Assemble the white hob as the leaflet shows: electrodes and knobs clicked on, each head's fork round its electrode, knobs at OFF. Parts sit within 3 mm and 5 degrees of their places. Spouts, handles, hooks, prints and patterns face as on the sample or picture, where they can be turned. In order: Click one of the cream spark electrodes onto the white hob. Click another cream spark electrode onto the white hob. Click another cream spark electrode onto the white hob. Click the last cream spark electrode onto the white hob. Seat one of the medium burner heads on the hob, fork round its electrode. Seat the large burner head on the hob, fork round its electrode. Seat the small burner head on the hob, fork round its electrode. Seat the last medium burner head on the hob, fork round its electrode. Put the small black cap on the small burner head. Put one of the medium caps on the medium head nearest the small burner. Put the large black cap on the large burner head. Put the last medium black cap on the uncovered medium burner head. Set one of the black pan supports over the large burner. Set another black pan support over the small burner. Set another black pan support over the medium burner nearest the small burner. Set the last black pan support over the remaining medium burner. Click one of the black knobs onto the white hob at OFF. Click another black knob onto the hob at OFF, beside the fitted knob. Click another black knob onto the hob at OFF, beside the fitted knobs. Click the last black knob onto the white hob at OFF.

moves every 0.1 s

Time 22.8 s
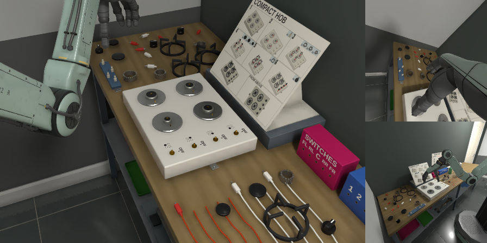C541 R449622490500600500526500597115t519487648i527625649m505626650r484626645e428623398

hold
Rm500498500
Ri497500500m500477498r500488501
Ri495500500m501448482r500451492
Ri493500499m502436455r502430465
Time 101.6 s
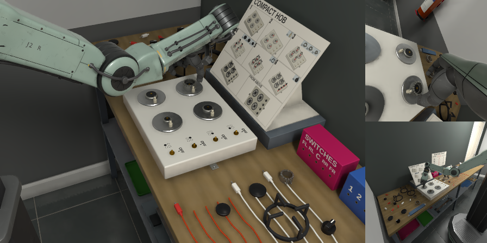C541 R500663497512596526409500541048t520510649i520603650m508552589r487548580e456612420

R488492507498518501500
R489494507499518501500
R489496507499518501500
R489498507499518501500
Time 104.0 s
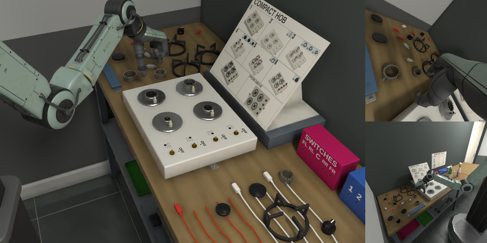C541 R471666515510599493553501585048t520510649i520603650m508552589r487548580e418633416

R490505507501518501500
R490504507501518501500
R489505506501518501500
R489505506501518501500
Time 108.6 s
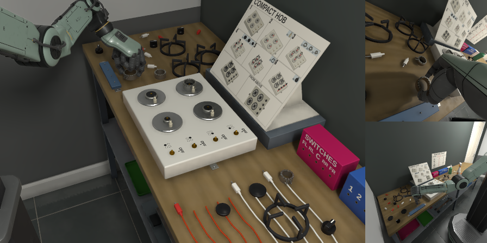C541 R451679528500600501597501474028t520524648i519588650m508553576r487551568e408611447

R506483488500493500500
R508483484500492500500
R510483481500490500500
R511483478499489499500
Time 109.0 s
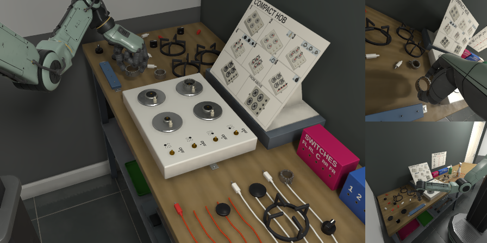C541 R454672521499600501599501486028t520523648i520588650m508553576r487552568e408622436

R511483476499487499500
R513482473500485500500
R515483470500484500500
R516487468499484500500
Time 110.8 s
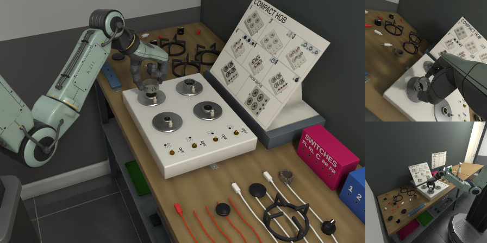C541 R472661482500600500584500555028t520523648i520588650m508553576r487552568e411642396

R500504500
R501508499500501499500
R501512499
R500514500
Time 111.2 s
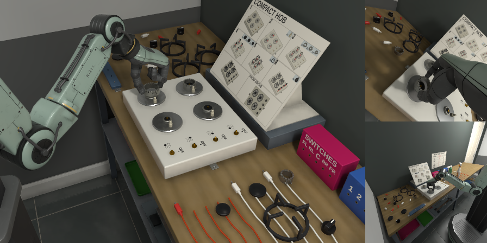C541 R473665482501600500584500554028t520523648i520588650m508553576r487552568e410643394

R499513500
R500510500
R500506500
R500503500
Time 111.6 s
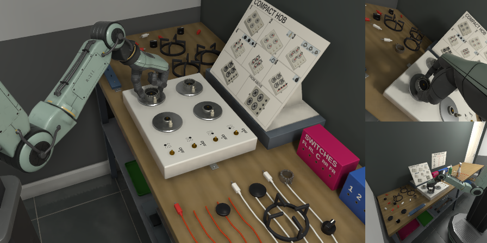C541 R473669482501600500584500554028t520523648i520587650m508553576r487552568e410643393

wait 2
Rt500506499i501493499
Rt500501500i500499500
Rt500499500i500501500
hold
Rt500499500i500501500
Rt500499500i500501500
Rt500495500i500505500m500500501r500500501
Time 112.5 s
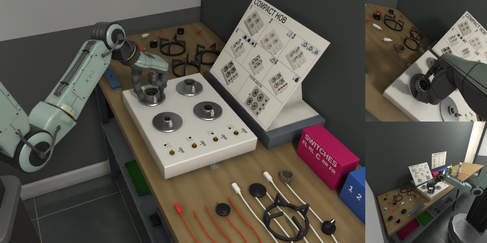C541 R473669482501600500584500554031t520521648i519590650m508553576r487552568e409643393

Rt500492500i500509500m500499506r500498505
Rt500494500i500507500m500500507r500499506
Rm500500507r500499506
Rm500500507r500499506
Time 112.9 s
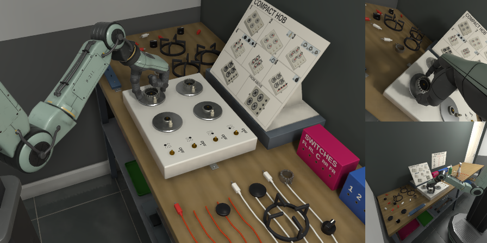C541 R473669482501600500584500554042t520515649i519598650m508553583r487551574e409643393

Rm500499506r500498505
Rr500498504
Rm500500502
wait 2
R500499500t500504500i500497500
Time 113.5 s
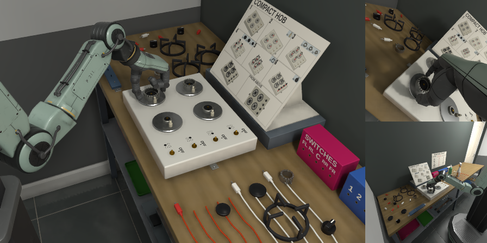C541 R473669482501600500584500554042t520514648i519598650m508552589r487548579e409643393

R500496499
R502489498t500501500i500499500
R505483496t500501500i500499500
R513480490t500506500i501494500m500500499r500500499
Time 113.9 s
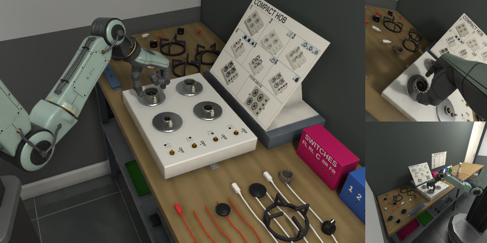C541 R474665481501600500584499554038t520517649i519595650m508552589r487548579e410643394

R522481483t500501500i500499500m500500501r500500501
R531486476
R538492472500501500500m500500501r500500501
R541496469
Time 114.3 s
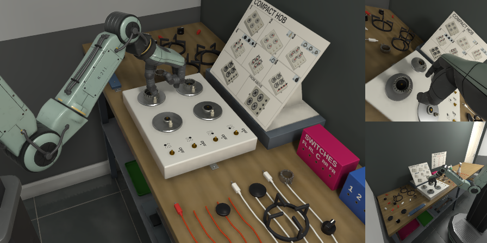C541 R484659473501600500584499554035t520519648i520594650m508552590r487548580e415642393

R541498468
R541499468
R541499468
R542501468500501500500
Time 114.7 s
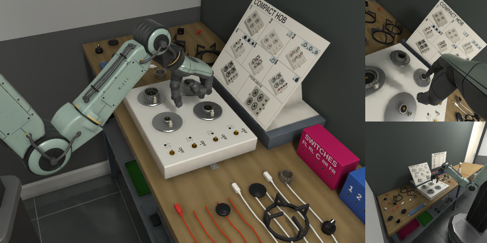C541 R505658457500600500585500553036t520518649i520594650m508552590r487548580e422641390

R541504468
R541506468
R541507469
R540508469
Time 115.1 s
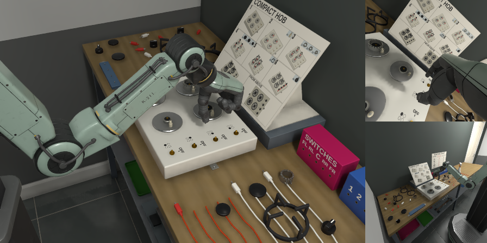C541 R521660444499600500585500553036t520518649i520594650m508552590r487548580e430639387

R541508469500501499500
R540510469
R540511468
R540513469
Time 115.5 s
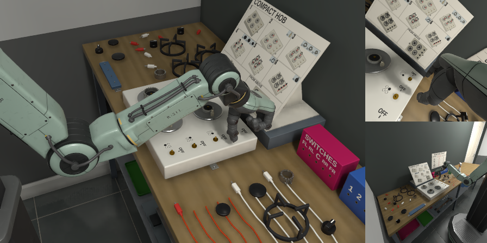C541 R541665428500600500585500552036t520518649i520594650m508552590r487548580e441636384

R539515470
R538518471
R536518472500501499500
R531516476
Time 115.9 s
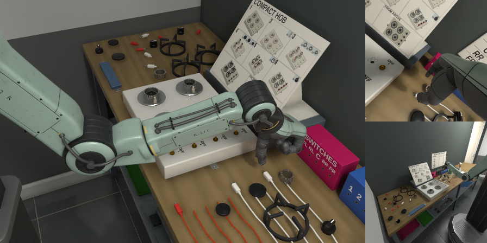C541 R558673414499600501585500552036t520518649i520594650m508552590r487548580e452630380

R524512481
R514507489
R506503496
R502502500
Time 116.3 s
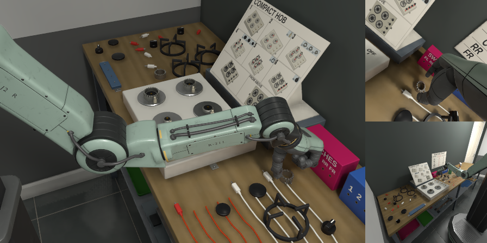C541 R566676408500600501586500552036t520518649i520594650m508552590r487548580e457626378

hold
hold
hold
hold
R499503500t500504500i500496500
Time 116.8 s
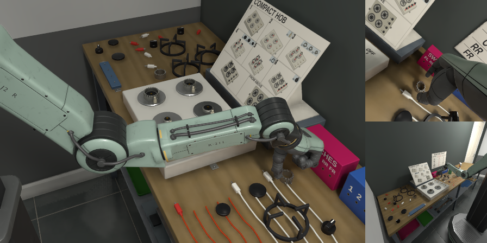C541 R566677408500600500586499552036t520518649i520594650m508552590r487548580e457626378

R499508501t500507500i500493500
R500513501499500500500t500510500i500490500
R500515501t500511500i501489500
R500509500t500510500i501489500
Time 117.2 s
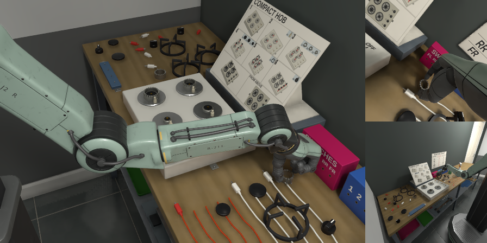C541 R566682409500600500586500552022t520528649i520585650m508552590r487548580e457626378

Rt500509500i501489500
Rt500499500i500498500
Rt500503499i500495498m500500498r500500498
Rt501509497i501490496m500499496r500500496
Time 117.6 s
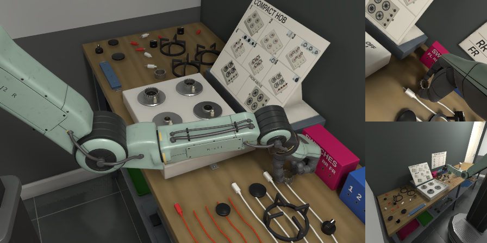C541 R566682409500600500586500552017t519529649i520580650m508552589r487548579e457627378

Rt501513497i501489497
Rm500500496r500500496
Rt501513497i502488497m500500496r500500497
Rm500500496r500500497
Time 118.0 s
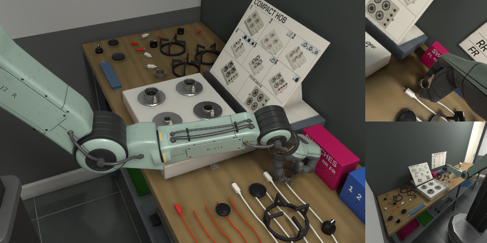C541 R566682409500600500586500552016t520531648i520579650m508552584r487548574e457627378

R500500500m500500496r500500497
hold
Rm500500496r500501497
hold
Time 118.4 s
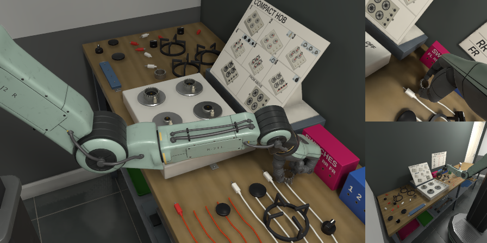C541 R566682409500600500586500552016t520531648i521579650m508552580r487549571e457627378

R500499500m500501497r500501497
R499497500
R498493501m500501498r500501498
R496488502500499500500
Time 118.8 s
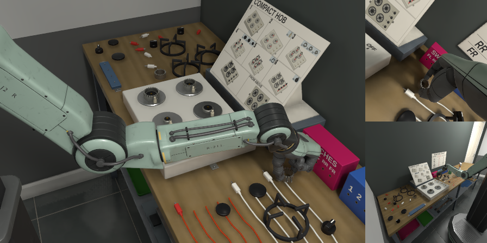C541 R565680409500600500586500552016t520531648i521579650m508553576r487550568e457627378

R489481506500498501500m500501499r500502499
R481476510500497501500
R472475514500496500500
R464475518500495500500
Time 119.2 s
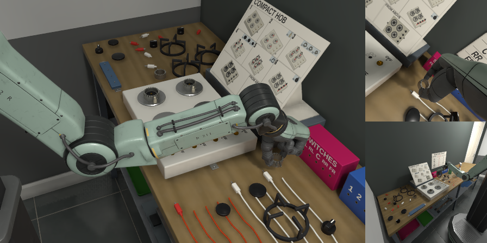C541 R558671413500600500583500555017t520531648i521579650m508554576r487552567e451630379

R460477521500494501500
R458481523500493501500
R456485524500493501500
R455489524500493501500
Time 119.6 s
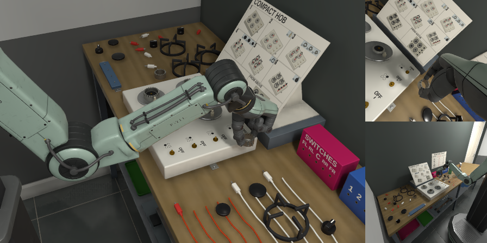C541 R537662424501600499577500564017t520531648i521579650m508554576r487552567e440636381

R455492524500493501500
R454494524500493501500
R454495524500493501500
R454497524500493501500
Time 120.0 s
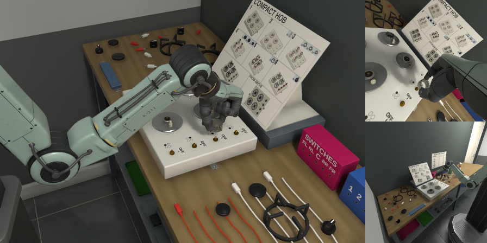C541 R517659435501600499570500572017t520531648i521579650m508554576r487552567e429641383

R454498524500493501500
R453499524500493501500
R454500524501493501500
R457502523501493501500
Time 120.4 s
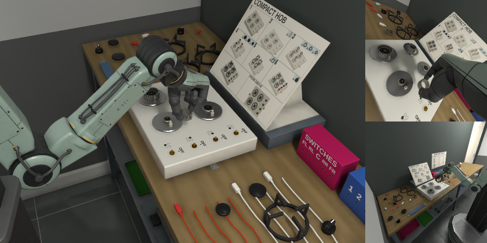C541 R497659446501600499562500578017t520531648i521579650m508554576r487552567e418644382

R463505520500494501500
R471506515500495501500
R483504509
R492501505
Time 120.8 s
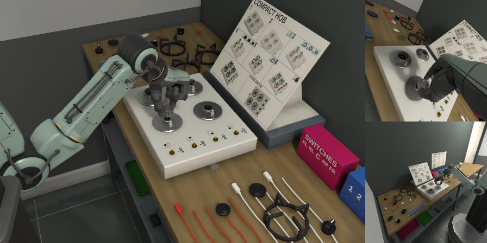C541 R486661451501600499558500582017t520531648i521579650m508554576r487552567e411645381

hold
R499500500500499500500
R500501500
hold
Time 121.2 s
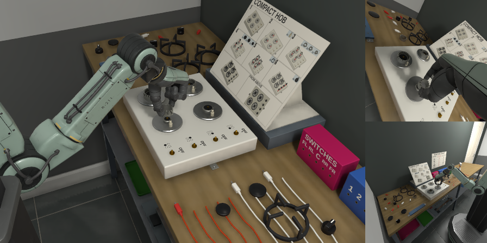C541 R486661452501600499557500582017t520531648i521579650m508554576r487552567e411645381

hold
R500499500
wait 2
R500503501
R500506501500499500500
R500510501
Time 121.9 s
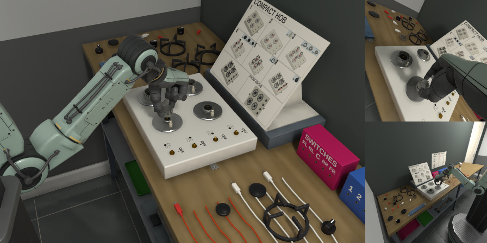C541 R486662452501600499556500583017t520531648i521579650m508554576r487552567e411645381

R500514501
R500514501
R499511500
R500507500
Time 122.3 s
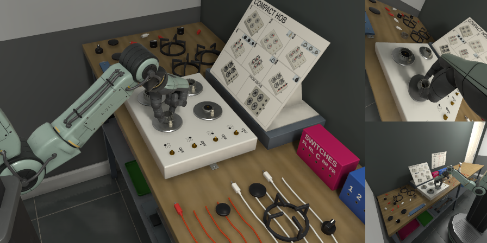C541 R486668452501600499556500583017t520531648i521579650m508554576r487552567e409645379

R500504500
R500502500
R500501500
hold
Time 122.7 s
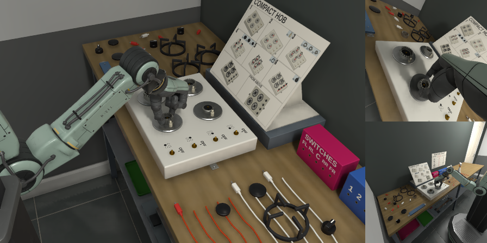C541 R486669452501600499556500583017t520531648i521579650m508554576r487552567e408645379

hold
R500501500t501506499i500494499
Rt499500500i500499500
Rt500499500i500501500
hold
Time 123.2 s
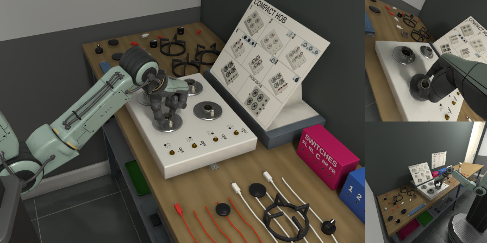C541 R486669452501600499556500583019t519529649i520581650m508554576r487552567e408645379

Rt500499500i500501500
Ri500501500
Rt501495500i500505500m500500501r500500501
Rt500494500i499507500m500499506r500498505
Rt500495500m500498509r500497508
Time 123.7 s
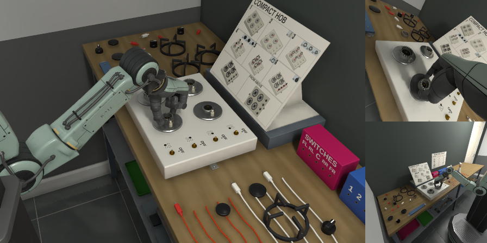C541 R486669452501600499556500583025t520525649i520586650m508553578r487551569e408645379

Rt500498500m500498509r500497508
Rm500500507r500499506
Rm500500503r500500504
Rm500500503r500500503
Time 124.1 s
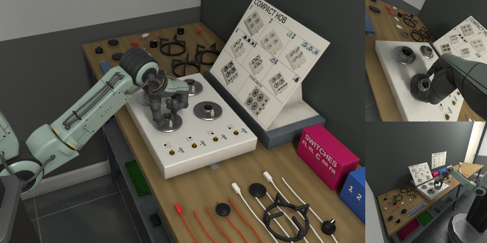C541 R486669452501600499556500583028t519523649i519589650m508552587r487548578e408645379

Rm500500502
Rm500501502
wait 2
R500495500t500497500i500504500
R500490500t500493500i500507500
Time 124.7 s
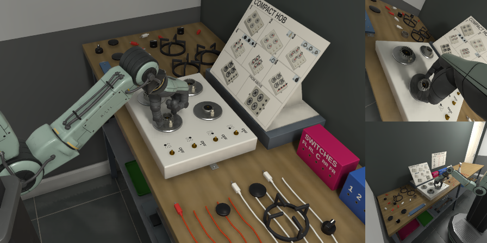C541 R486669452501600499556500583029t519523649i519589650m508552589r487548580e408645379

R500480500t500491500i500509500
R500474500i500506500
R500477500
R500485500t500499500
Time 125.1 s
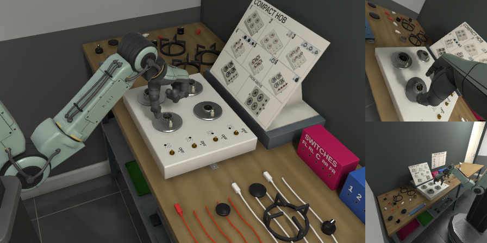C541 R486659452501600499556500583042t519514649i519598650m508553590r487548580e412645382

R500492500
hold
hold
hold
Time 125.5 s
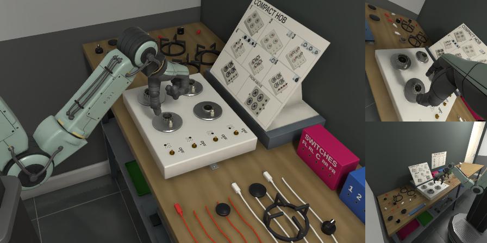C541 R486657452501600499556500583042t519514649i519598650m508553590r487548580e413644382

B503500500
B513500500
B526500500
B538500500
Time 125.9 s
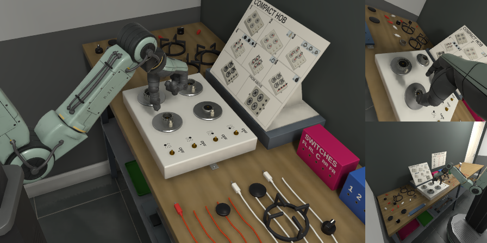C541 R485657459501600500556500583042t519514649i519598650m508553590r487548580e412644388

B546500501
R500501502499500500500 B550500501
R500500500 B549500500
B543500500
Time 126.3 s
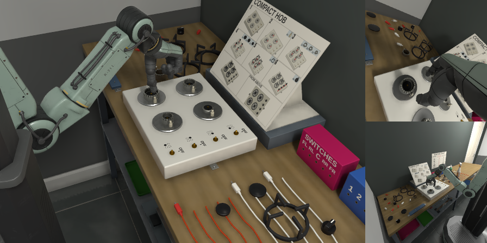C541 R481657482501600499556501583042t519514649i519598650m508553590r487548580e409644409

B534500500
B523500500
hold
hold
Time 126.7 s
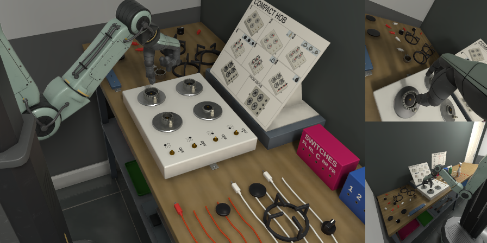C541 R480657490501600498556501583042t519514649i519598650m508553590r487548580e407644420

hold
hold
hold
hold
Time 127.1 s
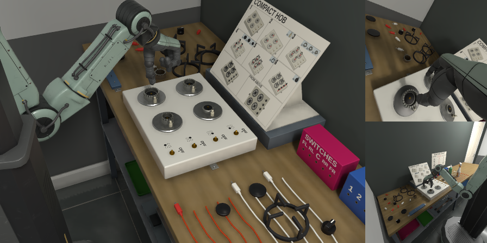C541 R480657489501600499556501583042t519514649i519598650m508553590r487548580e407644419

hold
hold
hold
hold
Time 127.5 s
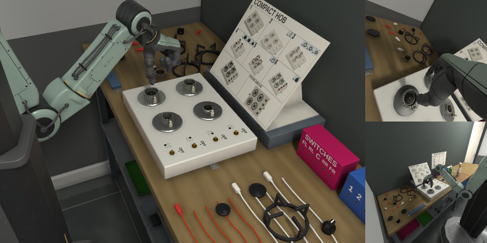C541 R480657489501600499556501583042t519514649i519598650m508553590r487548580e407644419

R500500501500499500500
R500501502500498500500
R499502505500494500500
R499502510500489500500
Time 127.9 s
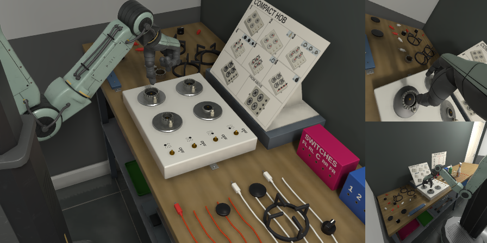C541 R480658491501600499550501587042t519514649i519598650m508553590r487548580e408644420

R499503514500485500500
R499504516500483500500
R498505516501482501500
R498504516501482501500
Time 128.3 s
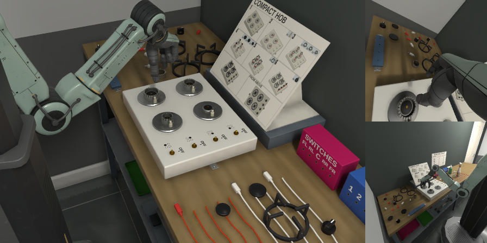C541 R479660498501600499526501597042t519514649i519598650m508553590r487548580e413643423

R499504516500482500500
R499505517500481500500
R498506517501481500500
R498506517501482500500
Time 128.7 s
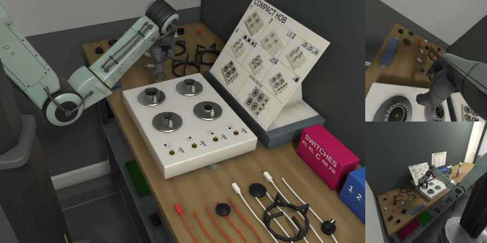C541 R479662506501600499497501600042t519514649i519598650m508553590r487548580e420640429

R498506516500482501500
R499505516500482501500
R499505517500482500500
R498506517500482500500
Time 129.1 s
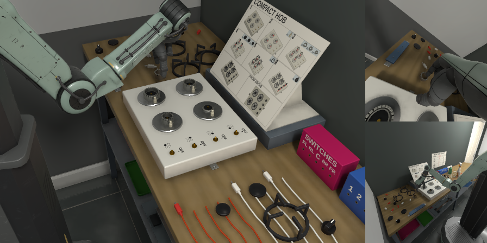C541 R478665513501600499468501595042t519514649i519598650m508553590r487548580e427636436

R498506517501482500500
R499506516501482500500
R499507516500481501500
R498509517500481501500
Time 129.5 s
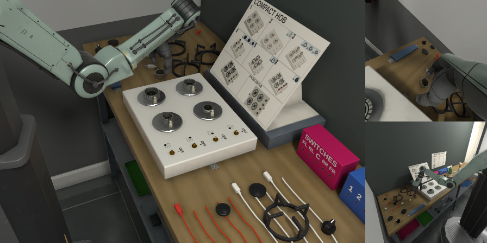C541 R478668521500600500442500582042t519514649i519598650m508553590r487548580e434630444

R498510517500482500500
R498511516500482500500
R498511516500482500500
R499511516500483500500
